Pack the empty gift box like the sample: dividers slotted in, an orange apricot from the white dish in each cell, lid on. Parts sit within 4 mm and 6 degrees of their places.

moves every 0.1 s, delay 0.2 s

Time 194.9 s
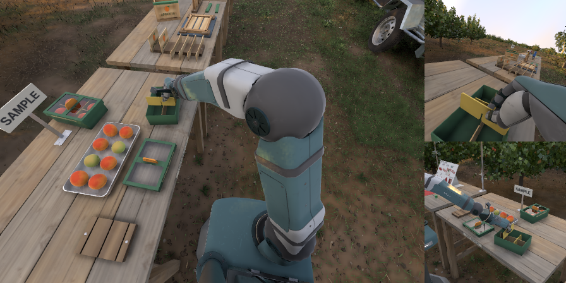C557 R449621386450586507491486599000t515539624i521552624m504550625e525539290

R501502500
R501504500
R501506500
R499507500499499499500
R498507501498499497500
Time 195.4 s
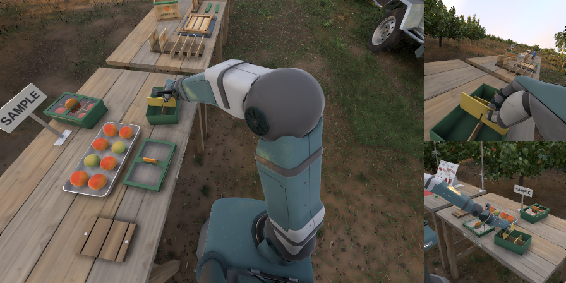C557 R449623386450586508492486599000t515539624i521552624m504550625e525539291

R498510501498498497500
R498511501498499497500
R499508500499499498500
hold
hold
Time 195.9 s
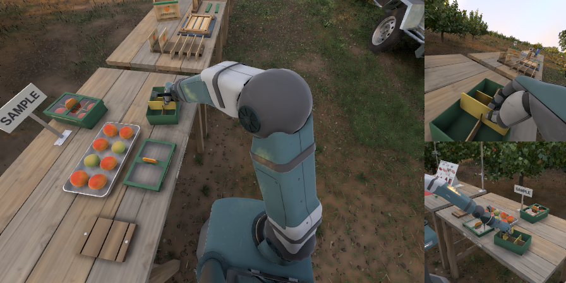C557 R448628386454589504489490599000t515539624i521552624m504550625e523541293

hold
R500504501
R501508501499500499500
R501512501
R500513500500500500500
R500512499
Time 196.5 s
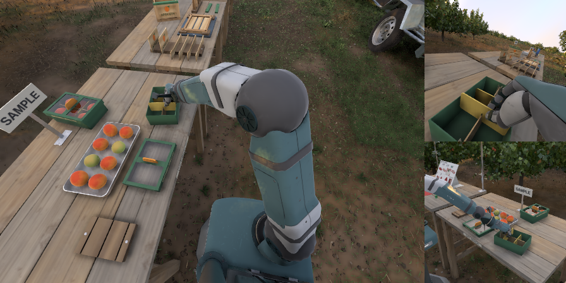C557 R449630386455589503489490599000t515539624i521552624m504550625e522542294

R500510500
R500507500
R500505500
hold
hold
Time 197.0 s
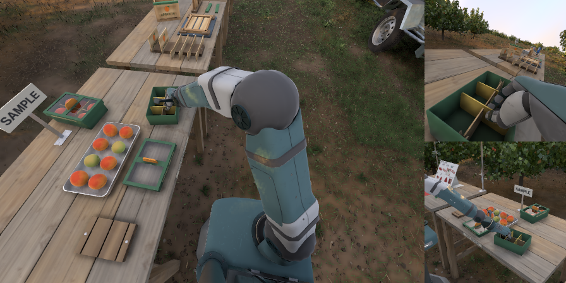C557 R448635386454589504489490599000t515539624i521552624m504550625e521544296

hold
Rt499505499i500497499m500497499
R500500500t500499500i500499500m500499500
R500499500t500498500i500502500m500502500
R500497500t500496500i500504500m500504500
R500486500t500490500i500511500m500512500
